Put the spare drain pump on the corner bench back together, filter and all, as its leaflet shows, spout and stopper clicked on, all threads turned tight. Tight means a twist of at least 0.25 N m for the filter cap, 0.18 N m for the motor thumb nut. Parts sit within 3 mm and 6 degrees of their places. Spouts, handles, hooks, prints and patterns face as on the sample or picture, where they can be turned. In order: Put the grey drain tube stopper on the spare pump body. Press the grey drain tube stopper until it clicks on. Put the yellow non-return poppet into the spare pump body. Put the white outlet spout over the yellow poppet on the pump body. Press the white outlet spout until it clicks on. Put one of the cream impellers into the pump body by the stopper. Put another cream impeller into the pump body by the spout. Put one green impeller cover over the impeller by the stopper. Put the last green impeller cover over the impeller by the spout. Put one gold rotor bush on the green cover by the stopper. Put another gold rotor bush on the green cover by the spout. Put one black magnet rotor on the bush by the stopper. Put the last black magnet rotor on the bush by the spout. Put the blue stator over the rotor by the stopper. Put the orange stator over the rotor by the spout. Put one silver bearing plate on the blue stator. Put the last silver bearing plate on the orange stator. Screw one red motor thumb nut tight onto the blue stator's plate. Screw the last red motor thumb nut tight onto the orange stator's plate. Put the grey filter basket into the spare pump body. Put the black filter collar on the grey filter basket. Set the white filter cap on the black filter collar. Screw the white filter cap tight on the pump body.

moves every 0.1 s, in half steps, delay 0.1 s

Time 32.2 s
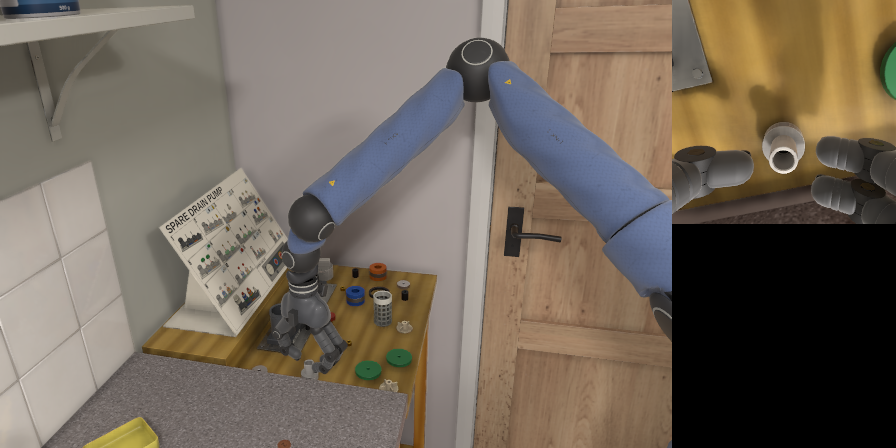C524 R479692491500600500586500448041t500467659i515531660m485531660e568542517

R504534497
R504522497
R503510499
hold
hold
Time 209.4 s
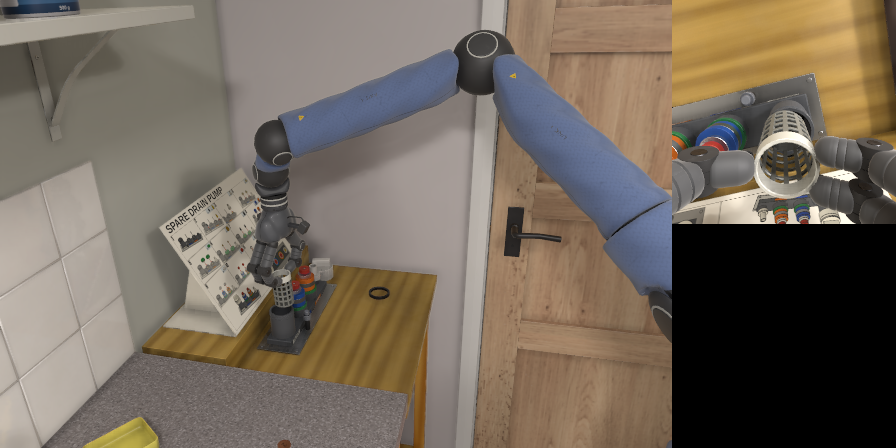C524 R461658528501600500446500416038t500469659i515530660m485529660e570538515

R499502497
hold
hold
R503496499500502500500
hold
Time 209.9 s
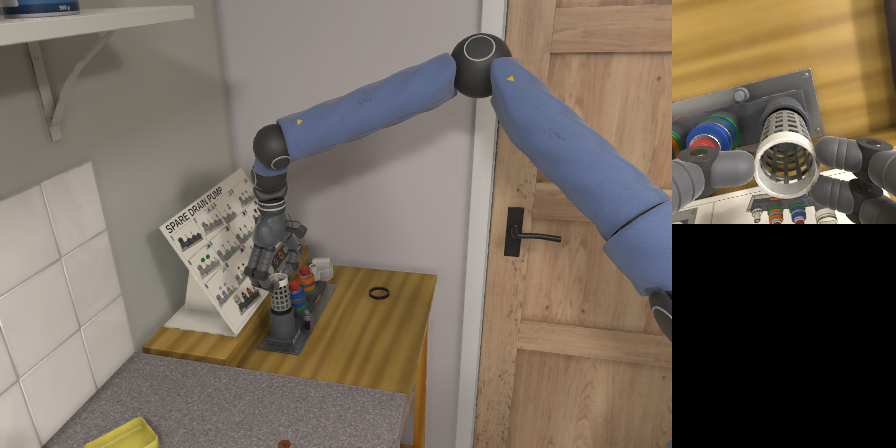C524 R461659528500600500446500416038t500469659i515530660m485529660e569539516

R504500497
R506506497
R506510497
R505512498
R504518497
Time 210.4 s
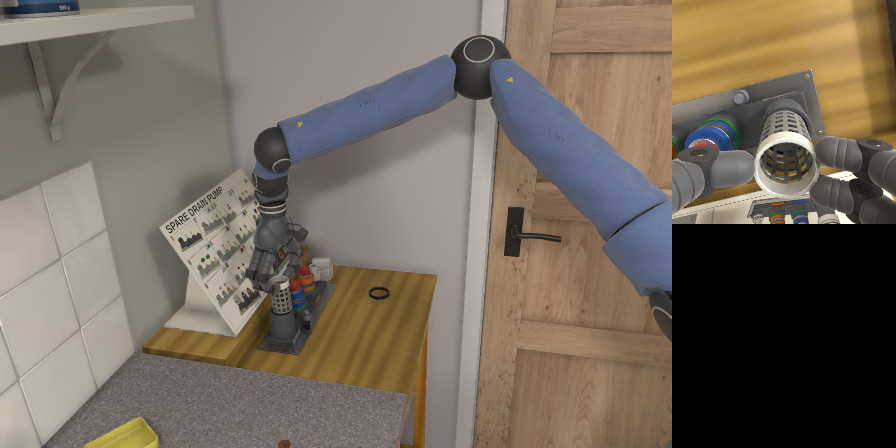C524 R462661528500600500446500416038t500469659i515530660m485529660e570540517

R504530497
R503542499
R503550499
R504548497
R504542497
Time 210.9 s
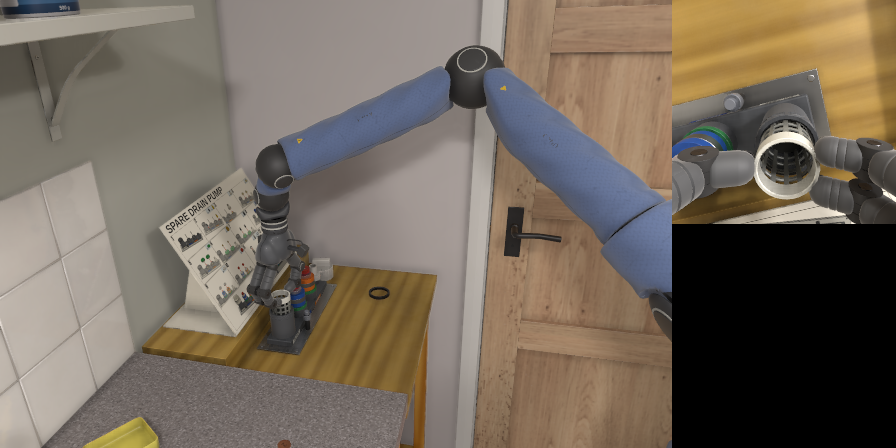C524 R462674528500600500446500416038t500469659i515530660m485529660e567546519

R501526498
hold
hold
hold
R504496497
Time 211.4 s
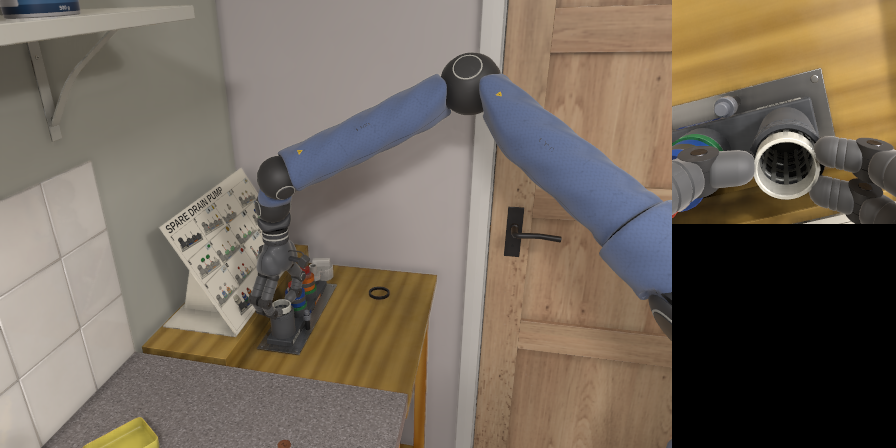C524 R462677528500600500446500416038t500469659i515530660m485529660e567548520

Rt500502499i500498500m500498499
Rt500499500i500499500m500499500
Rt500498500i500502500m500502500
Rt500497500i500503500m500503500
Rt500496500i500504501m500505500
Rt500495504i500507506m500508506
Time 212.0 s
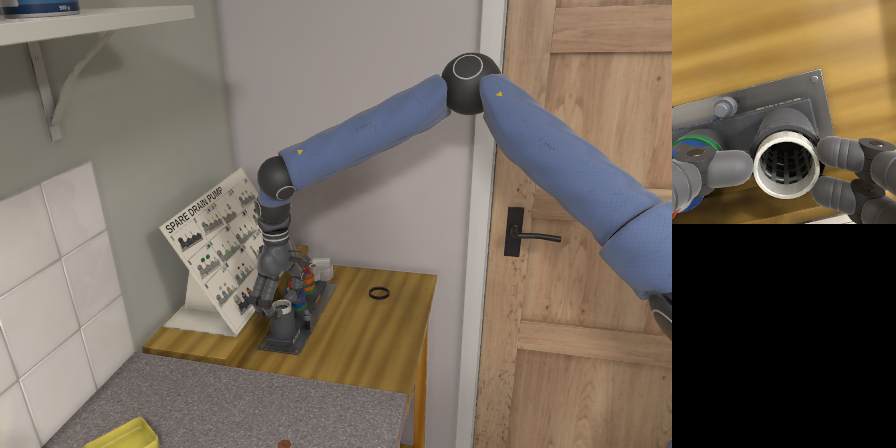C524 R462677528500600500446500416045t500465659i515533661m485533660e567548520

Rt500495505
hold
Ri500505504
Ri500506504
R504492500i500507504
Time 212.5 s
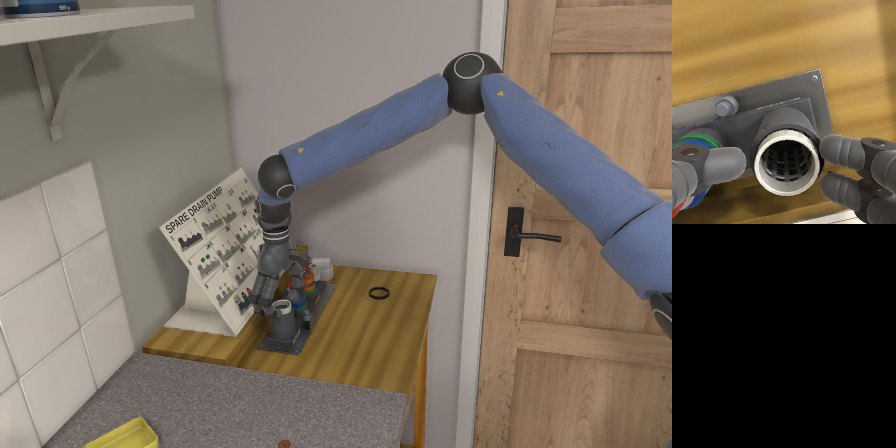C524 R462676528500600499446499416053t500461664i515534664m485539666e567548521

R508472502i500508504
R523454513t500499500
R545444530i500499499
R567456549
R580480558i500497498e559494530
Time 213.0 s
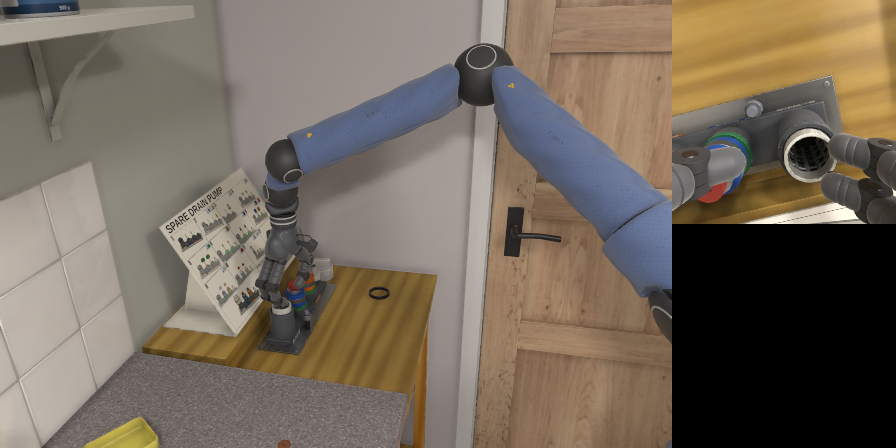C524 R472666536499600499446499416057t500460664i515540667m485539666e577543524

R586502564501500498500e559504533
R586516564
R586524564
R584528563
R584532563
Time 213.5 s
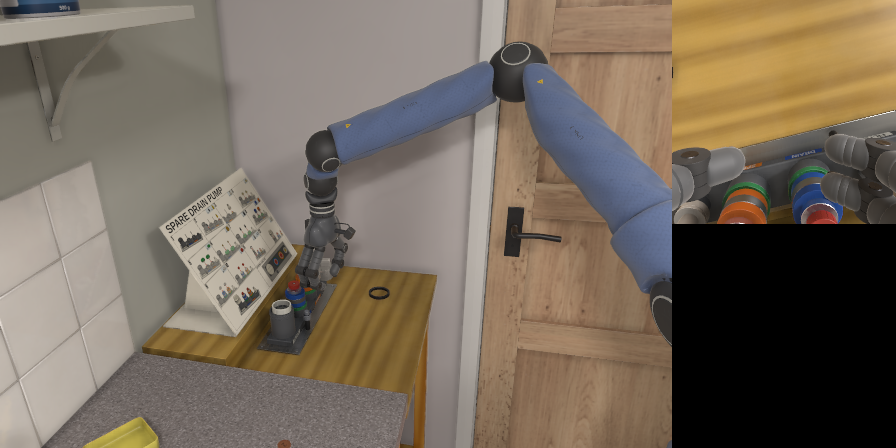C524 R494673553500600499446499416056t500460664i515539666m485539666e596546535

R583536560503498499500
R582538559
R579540560e543520522
R577542559e536518518
R575544555e534518517
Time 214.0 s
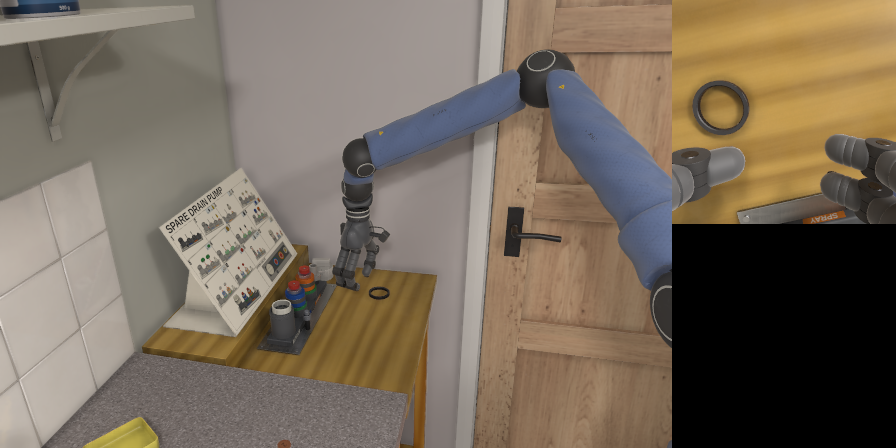C524 R513683568500600500446500416056t500460664i515539666m485539666e612551542

R564540545
R546532532
R527518517
R512506507
hold
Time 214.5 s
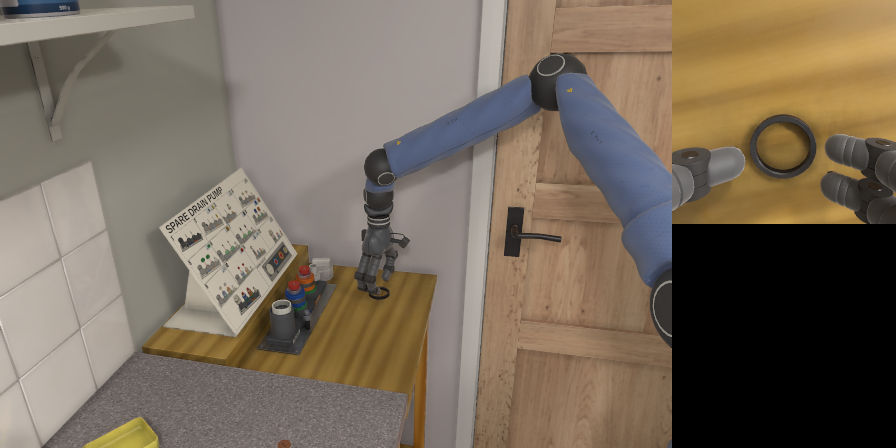C524 R523691576500600500446500416056t500460664i515539666m485539666e618553544

hold
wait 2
R501510498
R499522497
R499526497
R501520498
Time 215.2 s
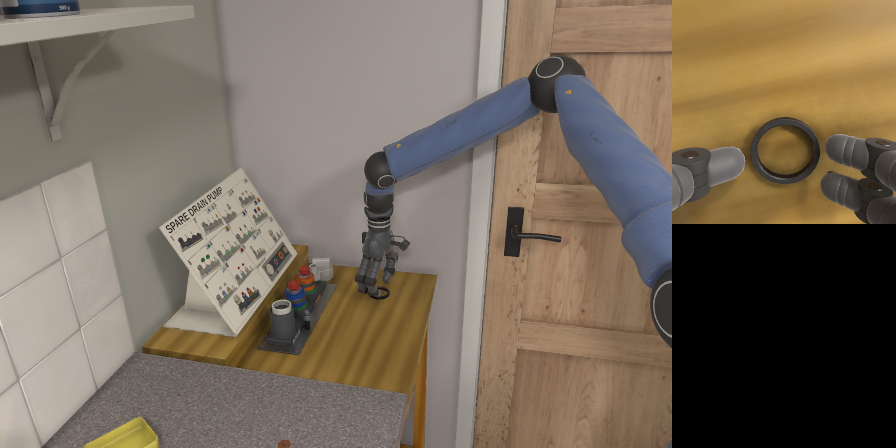C524 R523695576500600500446500416056t500460664i515539666m485539666e616556545

hold
hold
hold
hold
hold
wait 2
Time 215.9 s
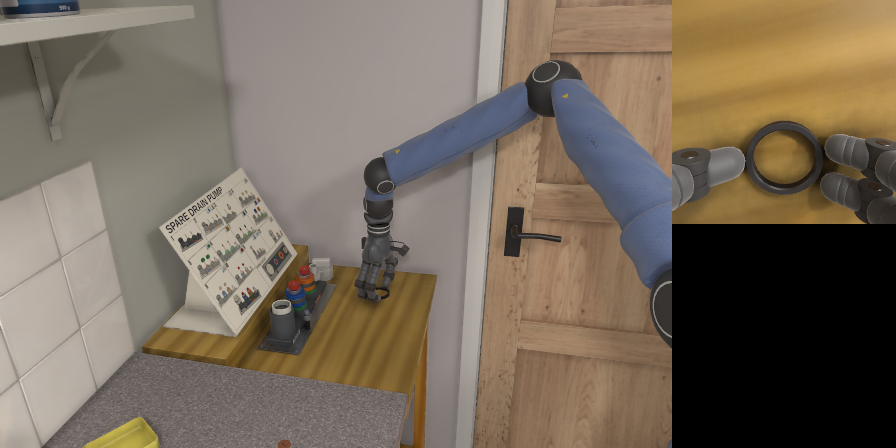C524 R523696576500600500446500416056t500460664i515539666m485539666e616556545

R503498499
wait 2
Rt500502498i500496494m500496494
R503500499t500505495i500495494m500495494
Ri500495495m500495495
R501500498i500495499m500496499
Rt500497503i500501500m500495500
Rt500498504i500499499m500499499
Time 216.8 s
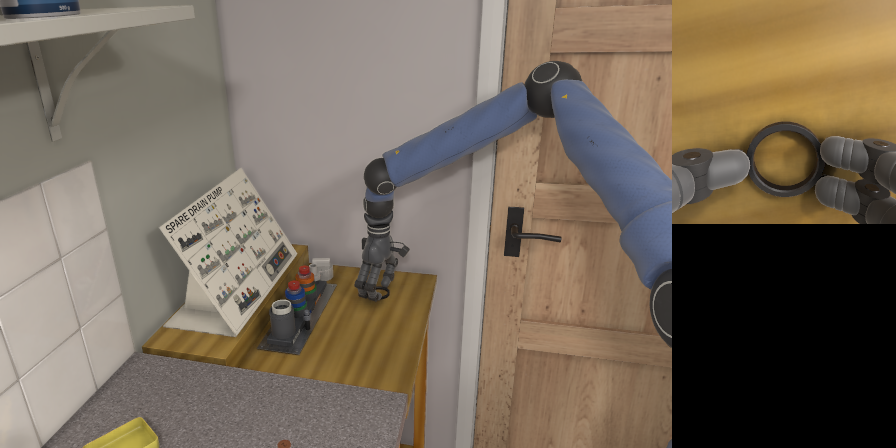C524 R523697577500600500446500416047t500464659i515534660m485533660e616557545

Rt500502503i500499499m500498499
Ri500498499m500499499
R502496497t500505497i500497500m500497500
R496478491i500496499m500497499
R485458485t500505497i500495499m500496499
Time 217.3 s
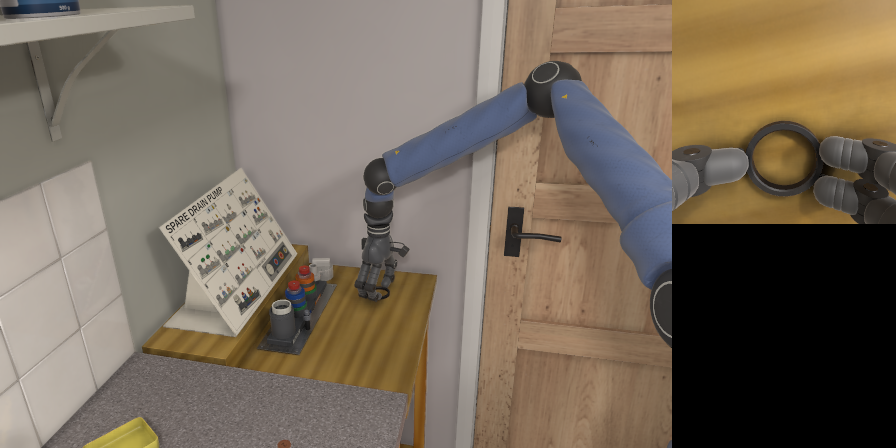C524 R522695576500600500446500416047t500464661i515533660m485532660e616556545

R468438471m500496499
R449430456t500505498i500495499
R434432445t500506497e454486484
R427440441e443488482
R425446438e438490479
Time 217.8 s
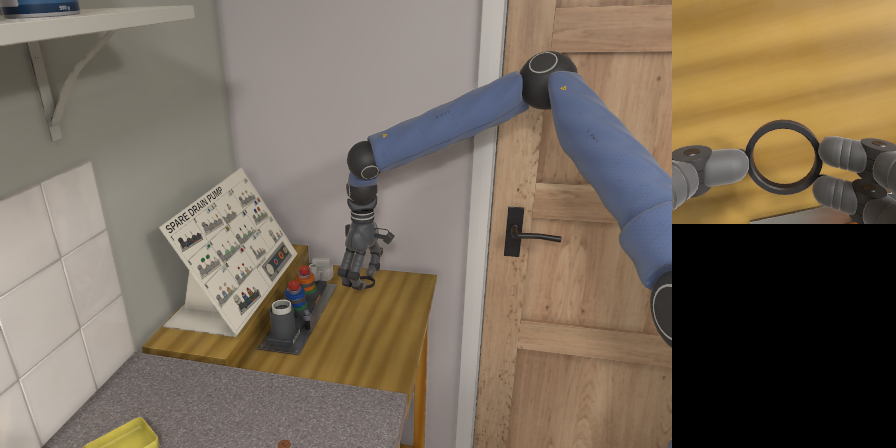C524 R506679563500600501446501416047t500464661i515533660m485532661e608550541

R425450438e437490477
R423454437499502502500e432488474
R422456434
R421462433
R421466433
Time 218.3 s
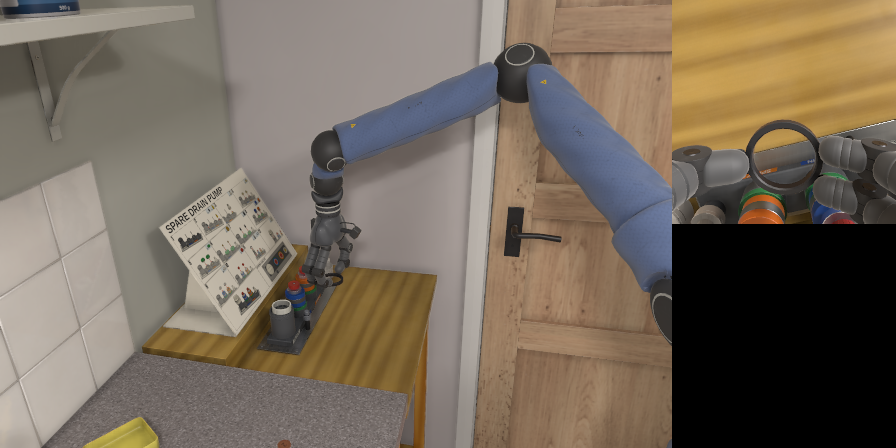C524 R487669548500600501446501416047t500464660i515533661m485532661e591545532

R419470432
R419478432
R420490435
R427504439
R449520456
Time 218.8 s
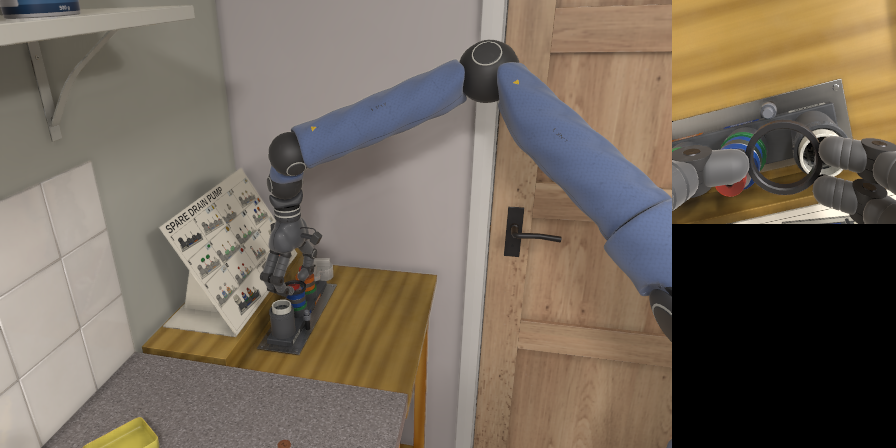C524 R463667529501600501446501416047t500464660i515533661m485532661e571543520

R474526477
R493518492
hold
hold
hold
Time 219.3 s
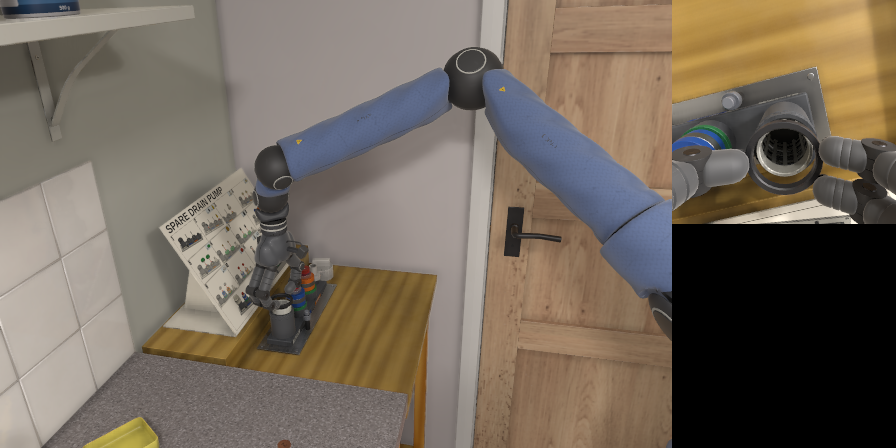C524 R461670528500600500446500416047t500464660i515533661m485532661e568545519

R502502497501500498500
R500508496504500497500
R502510497504500497500
R504510497
R504514500
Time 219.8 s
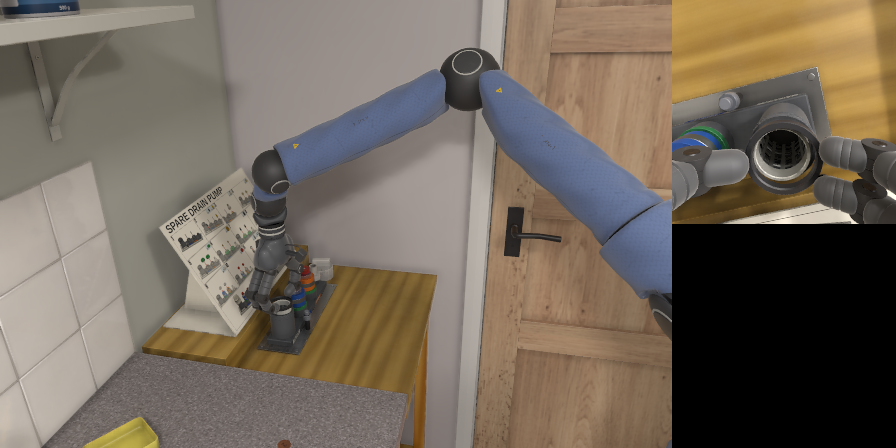C524 R461673527501600502446503416047t500464659i515534661m485532661e565545518

R503518499
R503514499
hold
hold
hold
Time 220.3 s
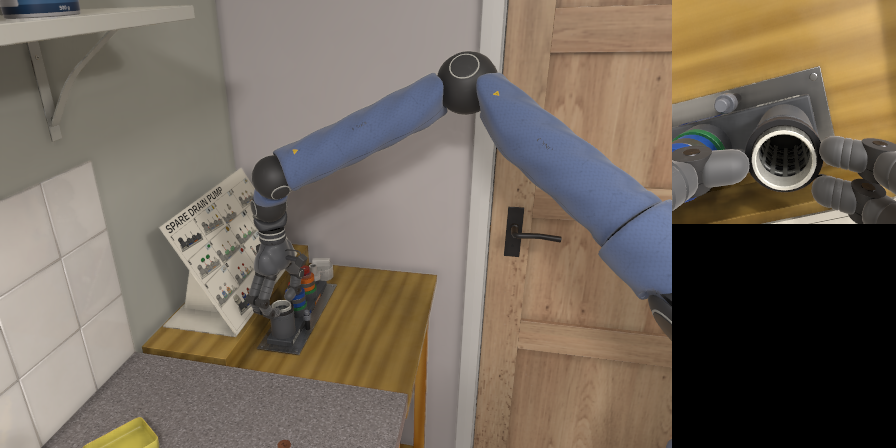C524 R461676527501600502446503416046t500464660i515534661m485531661e565547519

R504496497
hold
Rt500503499i500495498m500498499
Rt500501500i500499500m500499500
Rt500499501i500501501m500501500
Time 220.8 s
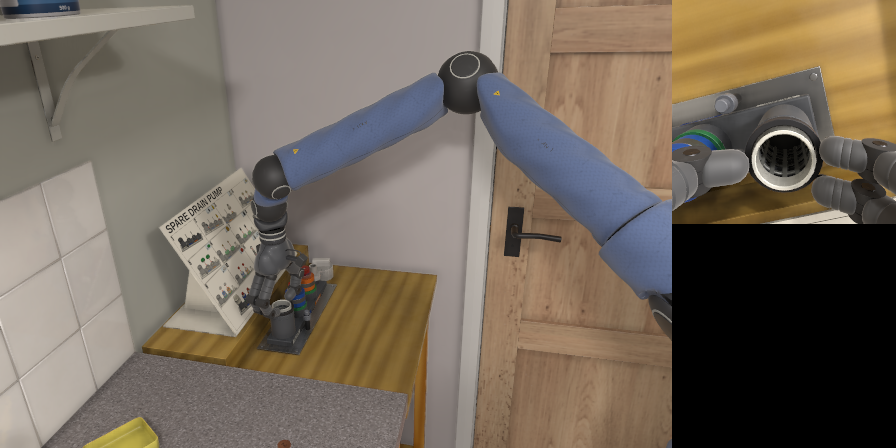C524 R461676527501600502446502416046t500464660i515534661m485531660e565547519

Rt500498503i500503504m500503500
Rt500498504i500504506m500504500
Ri500501503m500503500
hold
Ri500499499
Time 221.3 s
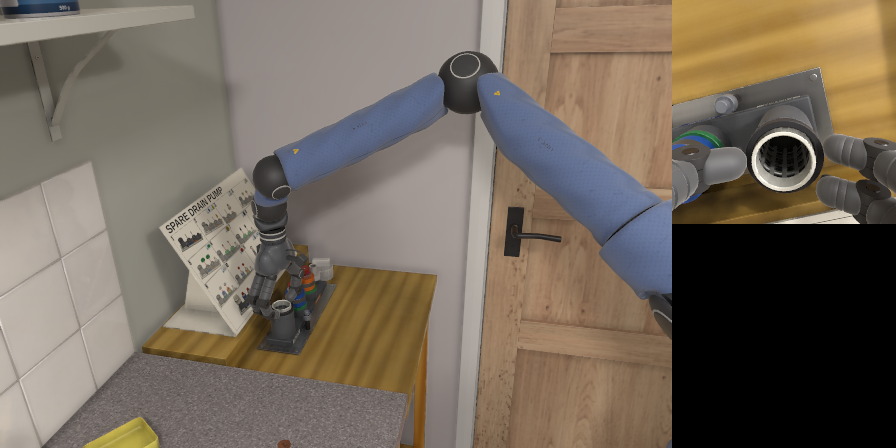C524 R461676527501600502446503416052t500462664i515537665m485535661e565547519

R503492499
R504476505500498500500t500500499
R507458516500496500500
R514446540497492501500m500503504
R520448566495488502500i500501500
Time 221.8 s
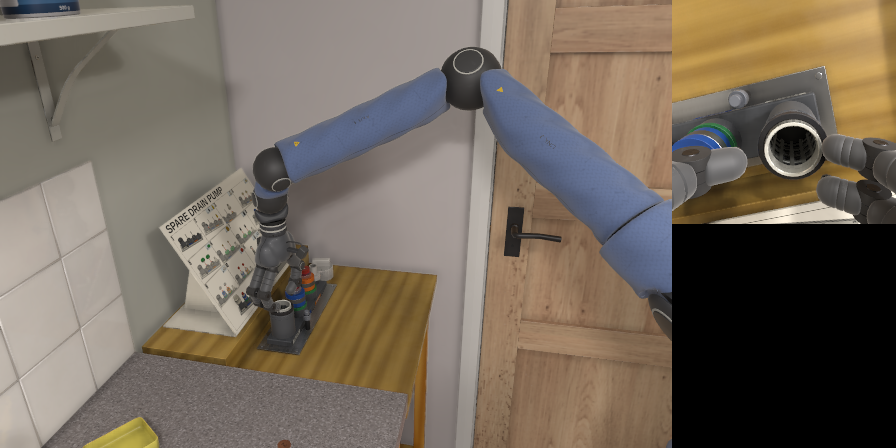C524 R462669532501600501448502414052t500462663i515536665m485535661e568544519

R525462587495484502500t500499500
R527478595496482500500
R527488600496480500500
R527494600497480501500
R530500599497482501500
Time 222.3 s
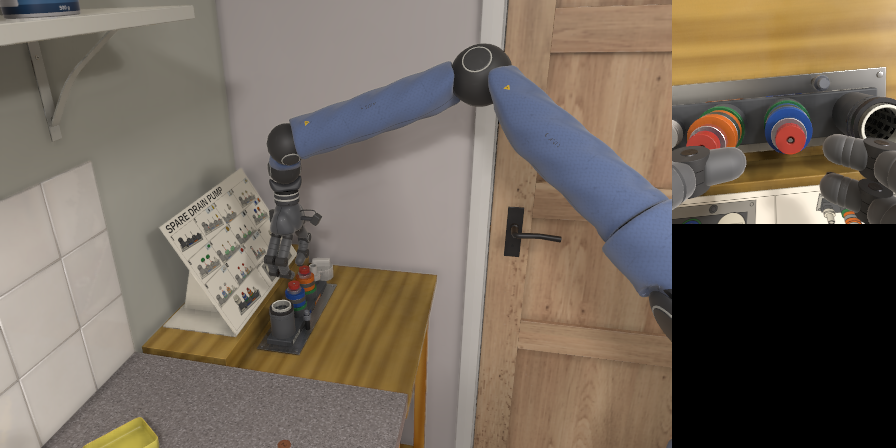C524 R468664557500600496463496407054t500461663i515537665m485538664e572544522

R530504599496482500500
R530510599496482500500
R528516598497482501500
R528520598497482501500
R528524593496482500500
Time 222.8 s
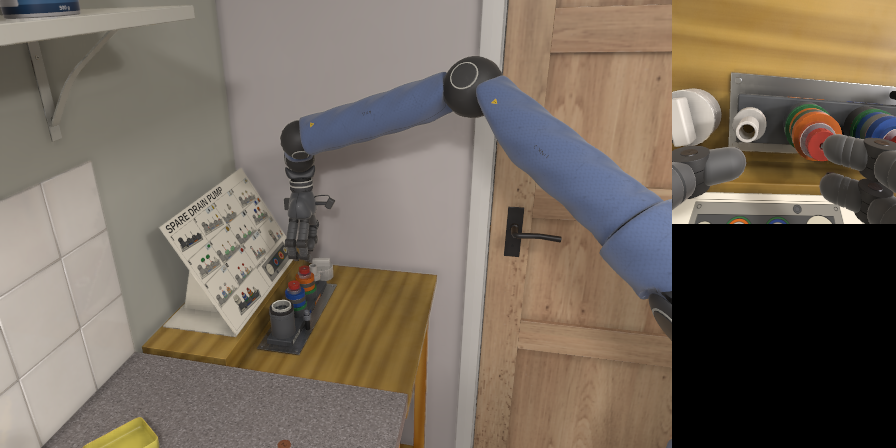C524 R475668583502600490479491403054t500461663i515537665m485538664e567552524

R527530588496482500500
R524534577498484499500
R517534553500490500500
R512528527
R507514508501498503500
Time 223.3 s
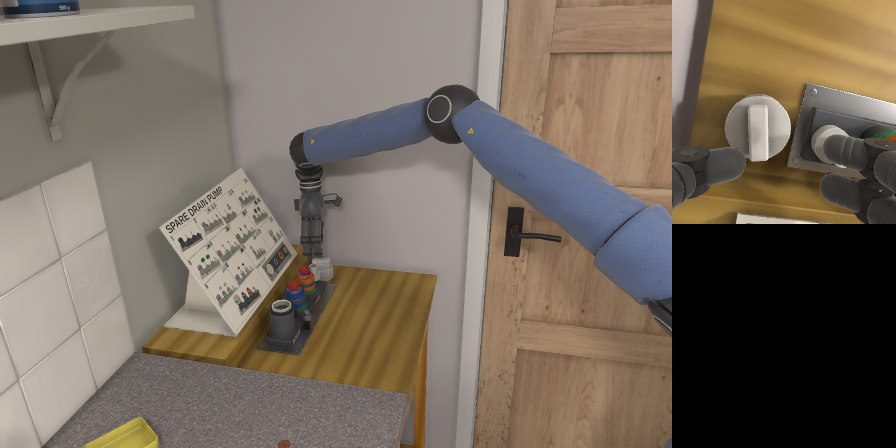C524 R480677601504599487491488401054t500461663i515537665m485538664e560564525

hold
hold
hold
hold
Ri500500499m500499499
R503498499498498499500t500510495i500491495m500490495
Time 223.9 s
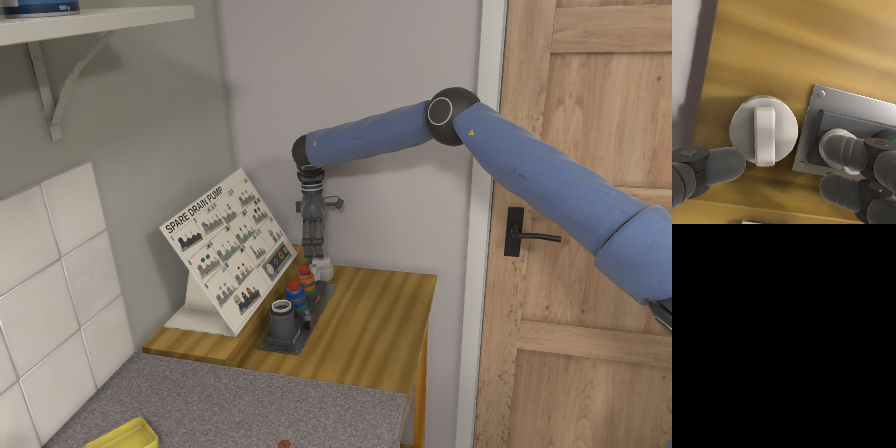C524 R480678601503599488491488401054t500461663i515537665m485538664e560565526

R502500501498494499500t500513495i500489495m500488495
R501504503t500511496i500489497m500489497
R503504504
R506506506t500501500i500495500m500496500
R506508506t500503500i500500499m500501500
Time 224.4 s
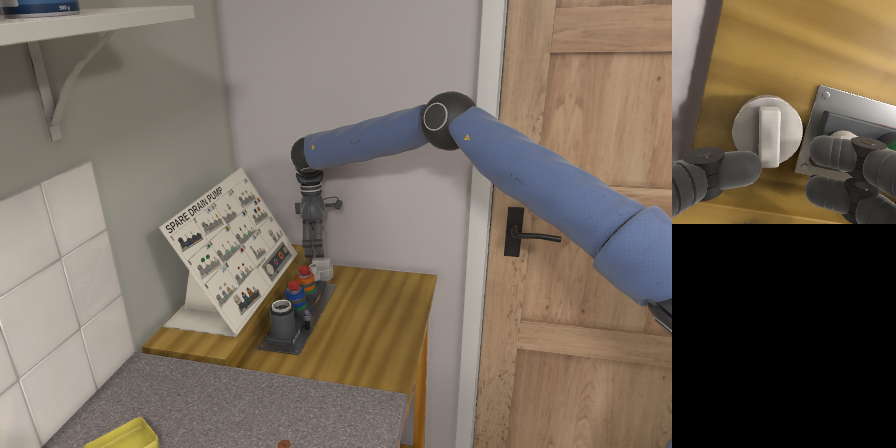C524 R480679603504599487494487401029t500473659i515525660m485525660e558567526

R506512506t500502500i500498500m500498500
R504516505
R503520502
R504522500
R504518497
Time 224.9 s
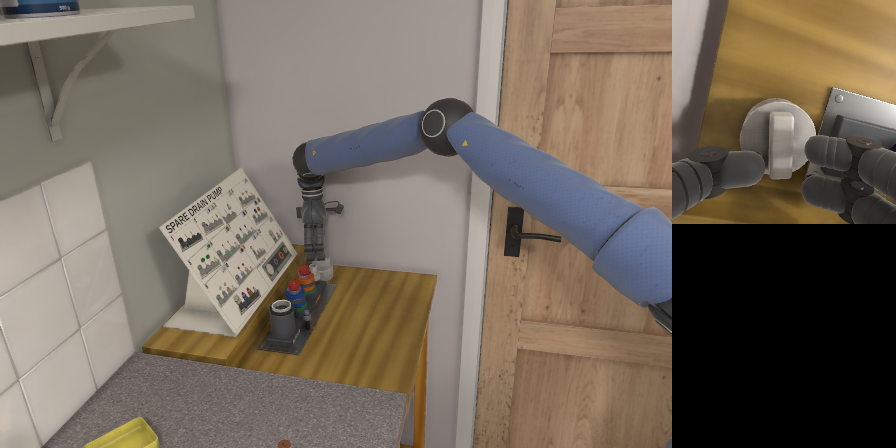C524 R480684604504599487494487401026t500475659i515523660m485523660e558571527

R504516497
R504512497
R504510497
hold
hold
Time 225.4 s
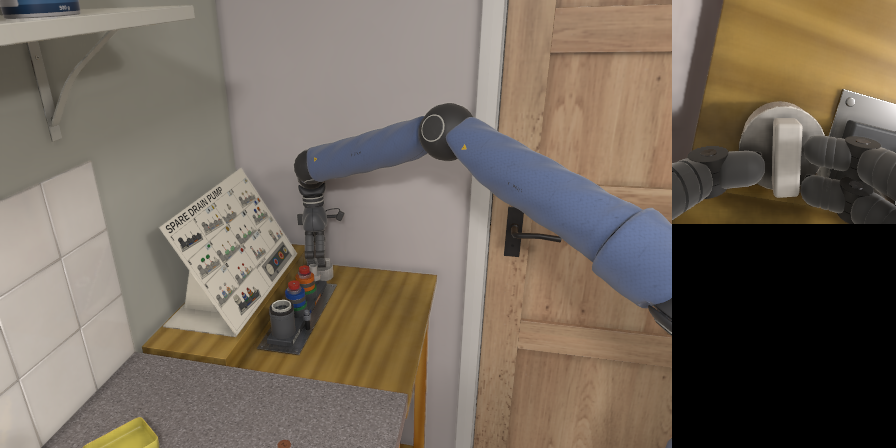C524 R480689605504599487494487401025t500475658i515523660m485523660e558573528

hold
hold
hold
R503496495
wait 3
Rt500504500i500495500m500495500
hold
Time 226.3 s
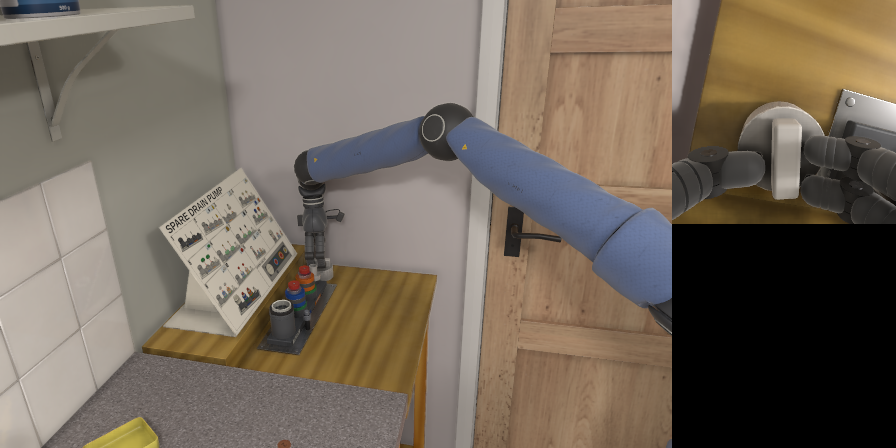C524 R480689604504599487494487401024t500476658i515522660m485522660e558573528

R502496497i500495500m500495500
Rt500503500i500495500m500495500
Rt500503500i500495500m500495500
Rt500499499i500499499m500499499
Rt500502498i500498498m500498498
Rt500505496i500496497m500497497
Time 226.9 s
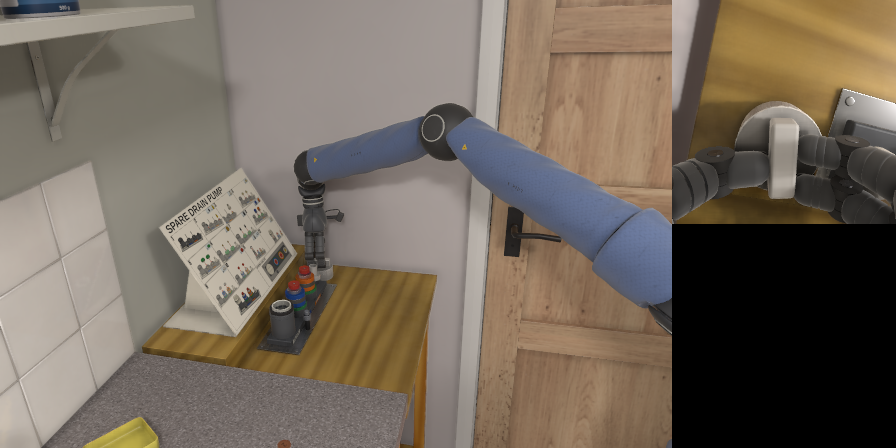C524 R480689604504599487494487401016t500479659i515517661m485517660e558573528

R504484497t500506497m500496498
R504462497t500507497i500494498m500495498
R502436497
R501412494500498500500
R500398484500492500500m500495499
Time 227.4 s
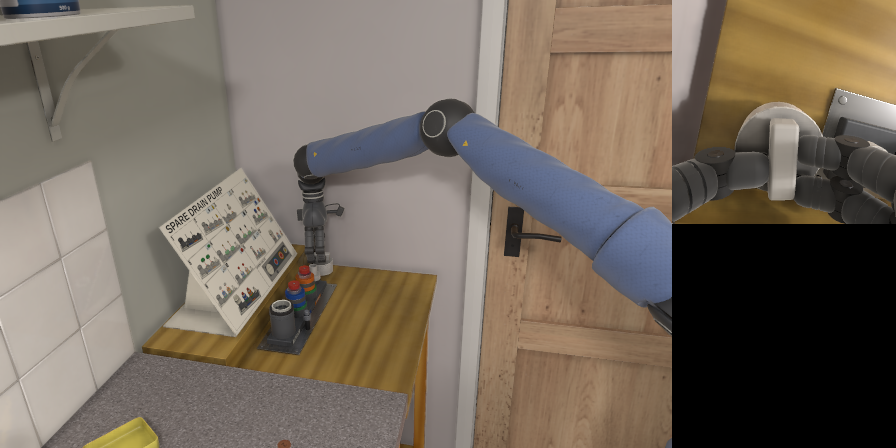C524 R480678604503599487494487401014t500480658i515516660m485516659e559567526

R495398468500482500500
R491410447500470500500
R485424428500458500500
R480440413500450500500
R476456402499444497500
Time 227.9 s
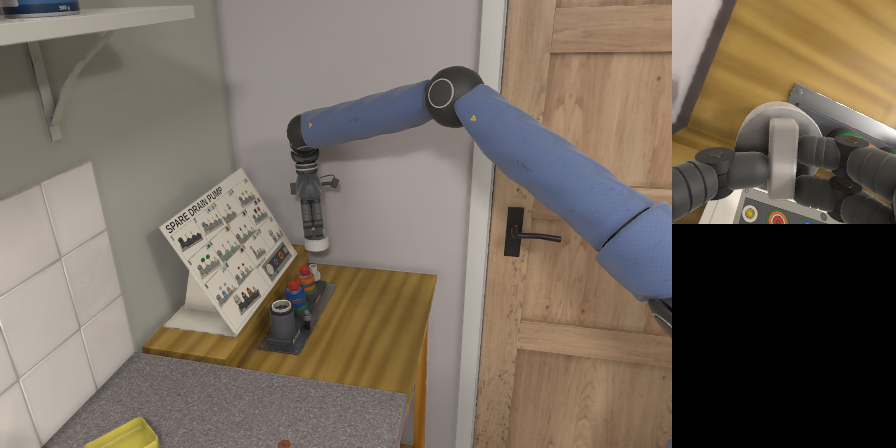C524 R476657589506599489524487404014t500480658i515516660m485516660e559547515

R477470398499440497500
R475480397500438500500
R476486395499438502500
R477492393499438502500
R476498395497438501500
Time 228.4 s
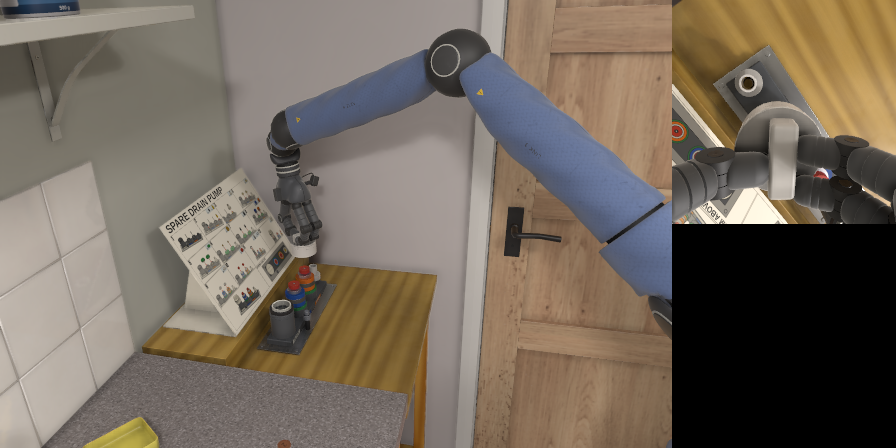C524 R470653565512599494568487428014t500480658i515516660m485516660e556531498

R474504394498438499500e474482449
R476512395500440500500e479490463
R478516396499440502500e484496475
R480518404497442501500e487504486
R482520412500448500500e485510494
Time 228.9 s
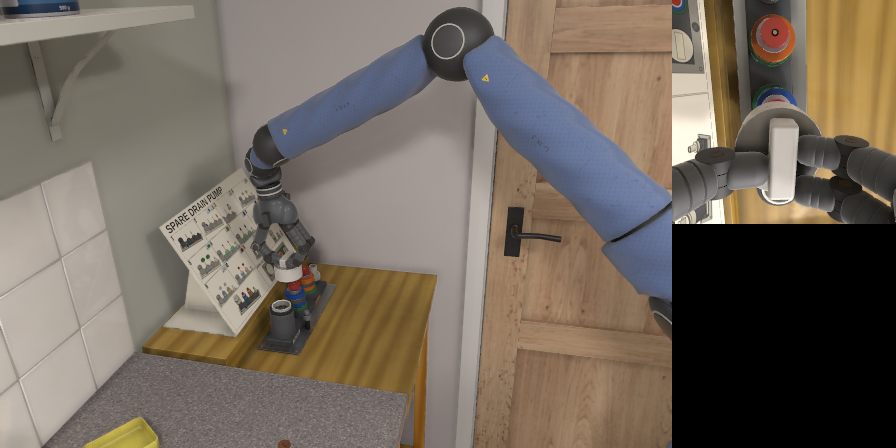C524 R463657536514599501597487481014t500480658i515516660m485516660e553525487

R486522430500460500500e484516505
R490520451497474501500e486522513
R496514475497486501500e489524517
Re491520511
hold
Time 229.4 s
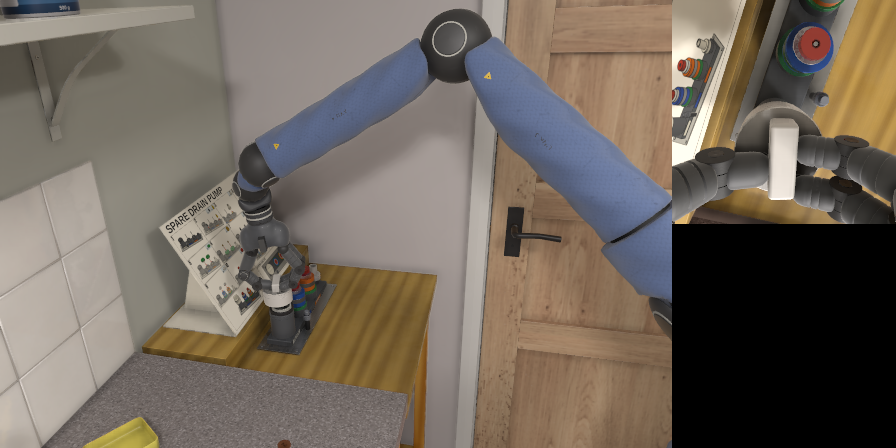C524 R460662525513599504599487503014t500480658i515516660m485516660e552527488

hold
hold
R502496497
hold
R507498499499500502500e497514517
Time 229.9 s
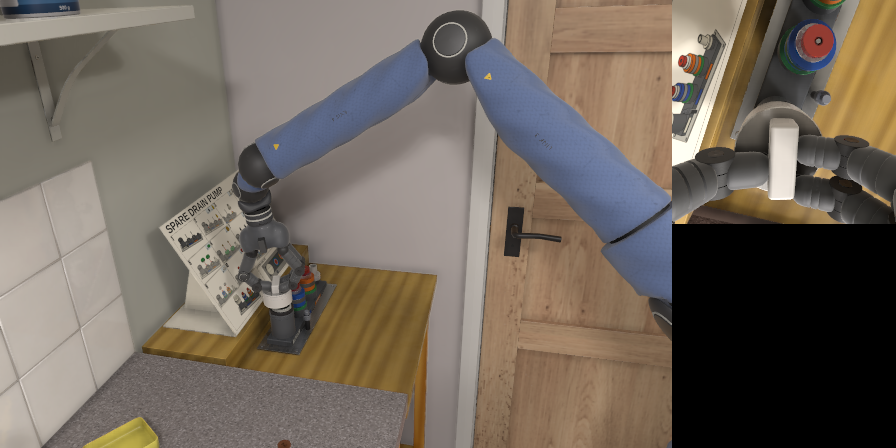C524 R460662525513599504599487503014t500480658i515516660m485516660e553527488

R511500501e505516528
R511504501498500503500e505520532
R509506500e501522528
R505510498e495526525
R501514498e490530522
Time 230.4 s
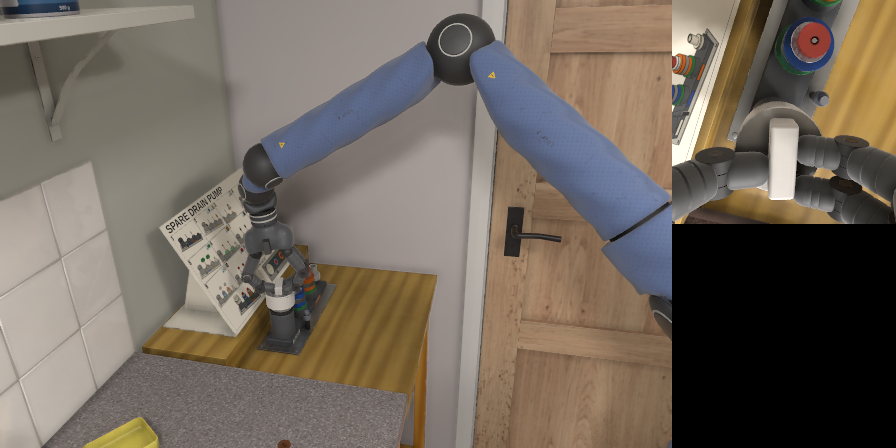C524 R462665526511599502599489503014t500480658i515516660m485516660e556529495

R501522498e488536525
R503524499e490540531
R503514499
hold
R502496497
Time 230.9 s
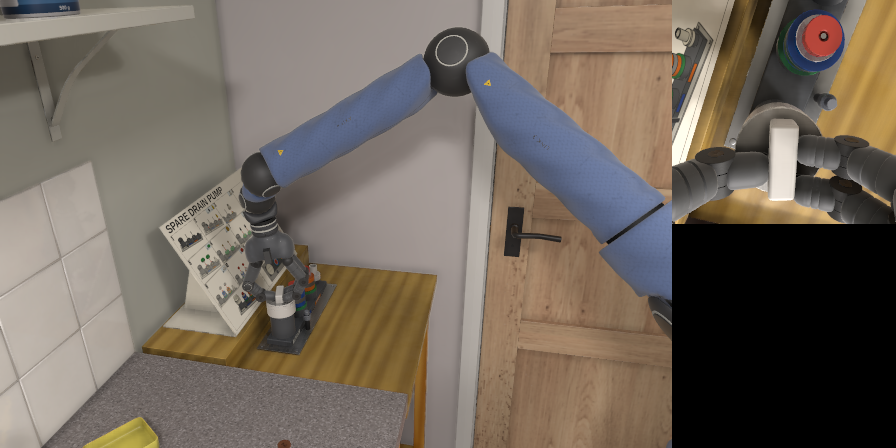C524 R462669526512599502599488503014t500480658i515516660m485516660e556534500

hold
hold
R502494501t500506498m500494497
Rt500503499i500497499m500497499
Rt500500499i500499500m500499500e494518510
R502492501500500504500t500498500i500501500m500502500
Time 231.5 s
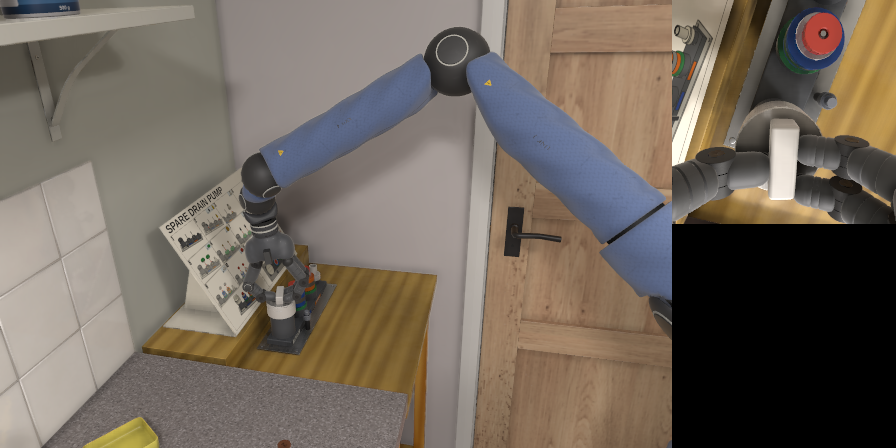C524 R462669525512599503599488503014t500480658i515516660m485516660e556535501

R503492502497500510500t500497500i500503500m500503500e526520544
R506486501497502514500t500496499i500504499m500504499e541518555
R507478499496502516500t500492501i500509499m500509499
R510472499498500512500t500485502i500516500m500516500
R512472500t500484509i500523513m500522513
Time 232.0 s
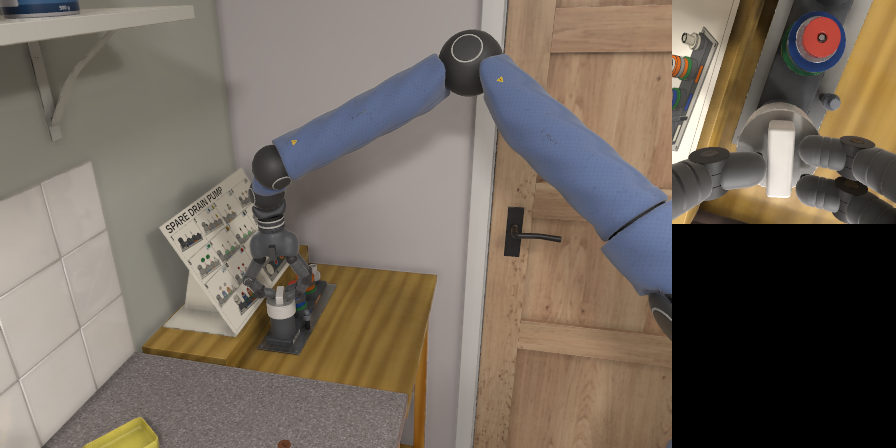C524 R462667526501600500600499503027t500473658i515523660m485523660e568536512

R513480501499500502500t500478517i500524518m500524518
R515490502t500485515
R518496505i500509507m500509507
R518496505
R518496512
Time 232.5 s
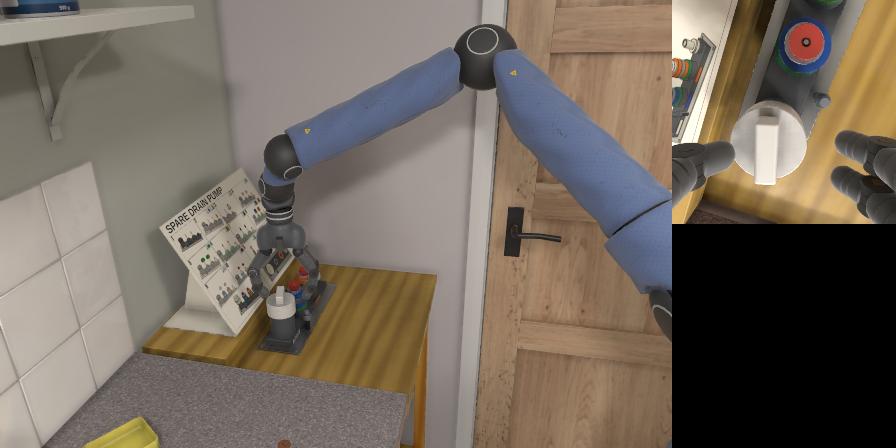C524 R466664527500600500600500503078t500450677i515550678m485550678e572534514

R517496528t500499500
R524496536
R534498530
R545498518t500499500
R552496501
